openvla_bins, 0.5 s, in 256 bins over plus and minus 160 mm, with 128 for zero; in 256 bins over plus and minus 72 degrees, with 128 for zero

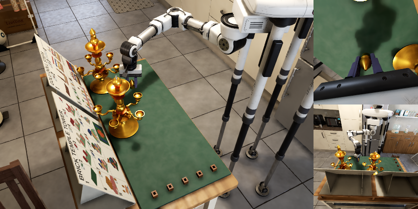R -131 -103 1465, 1 71 71, -100 2 0, 29. Base. Camera 1058, -1 -71 -71

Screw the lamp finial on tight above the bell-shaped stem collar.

120 103 37 128 130 130 0 128 128 128
